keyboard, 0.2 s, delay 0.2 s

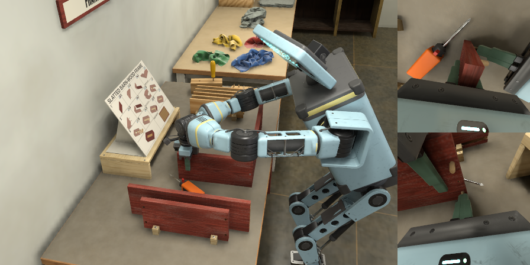R -108 1076 1383, -18 52 -84, -98 0 21, 0. L -79 1045 1338, 0 100 0, 22 0 98, 19. Base. Camera 1117, -2 55 84, 100 3 0

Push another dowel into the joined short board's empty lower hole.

R> d4 r6 w15 L> a1 s1 z31
